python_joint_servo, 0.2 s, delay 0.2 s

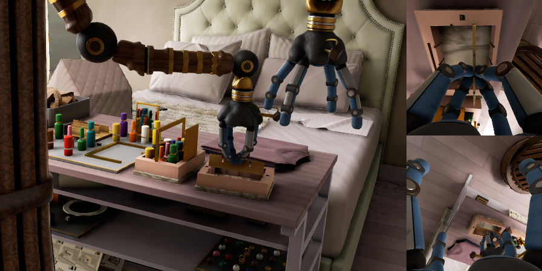R joints 102 71 -107 127 65 -89 -62, 414 -502 326, 0 0 -100, 0 100 0, 195, tips 0 -110 179, 109 0 179, 0 109 179, -109 0 179. L joints -34 29 -12 62 5 -90 113, 589 -194 101, 0 0 -100, -36 -93 0, 3, tips 0 11 176, 11 -1 177, 1 -11 177, -10 1 176. Torso joints 616. Base. Camera -594 -1002 553, 76 60 -26, 63 -77 6
right.servo_j([1.788, 1.235, -1.862, 2.222, 1.129, -1.555, -1.083])
right.gripper.move(0.195)
right.move_thumb(0.000, -0.110, 0.179)
right.move_index(0.109, 0.000, 0.179)
right.move_middle(0.000, 0.109, 0.179)
right.move_ring(-0.109, 0.000, 0.179)
left.servo_j([-0.592, 0.507, -0.201, 1.082, 0.092, -1.576, 1.971])
left.gripper.move(0.003)
left.move_thumb(0.000, 0.011, 0.176)
left.move_index(0.011, -0.001, 0.177)
left.move_middle(0.001, -0.011, 0.177)
left.move_ring(-0.010, 0.001, 0.176)
torso.move(0.616)
base.move(0.000, 0.000, 0.000)

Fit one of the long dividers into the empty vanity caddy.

left.servo_j([-0.592, 0.476, -0.207, 1.120, 0.071, -1.548, 1.986])
left.gripper.move(0.000)
left.move_thumb(0.003, -0.015, 0.157)
left.move_index(-0.029, 0.009, 0.142)
left.move_middle(0.000, 0.029, 0.143)
left.move_ring(0.023, -0.013, 0.149)
